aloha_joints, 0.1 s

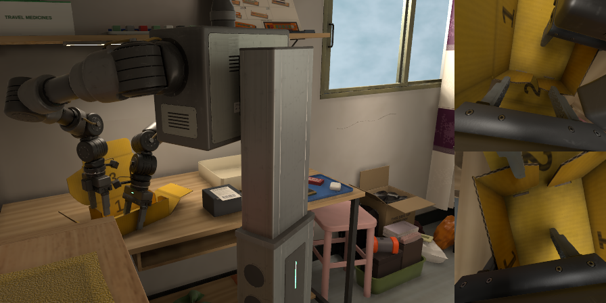R joints 67 0 -114 79 -44 -17 77, 432 63 16, 4 31 -95, 100 -6 2, 74. L joints 80 17 -114 90 -62 -10 70, 491 146 84, 1 0 -100, -100 6 -1, 76. Torso joints 820. Base. Camera -579 758 593, 61 -74 -27, -78 -63 -3
[1.394, 0.300, -1.996, 1.579, -1.090, -0.178, 1.217, 0.69, 1.161, 0.002, -1.982, 1.385, -0.766, -0.296, 1.342, 0.68, 0.820, 0.000, 0.000, 0.000]

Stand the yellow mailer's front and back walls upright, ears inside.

[1.379, 0.303, -1.997, 1.587, -1.087, -0.184, 1.221, 0.57, 1.151, -0.007, -1.985, 1.338, -0.761, -0.253, 1.319, 0.68, 0.820, 0.000, 0.000, 0.000]
